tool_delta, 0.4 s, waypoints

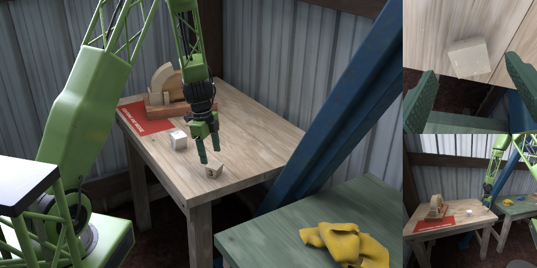R 6 734 1157, 15 98 -9, 51 0 86, 78. Base. Camera 815, -2 49 87, 100 4 0

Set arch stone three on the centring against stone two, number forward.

R495499516500500501500 B500500500
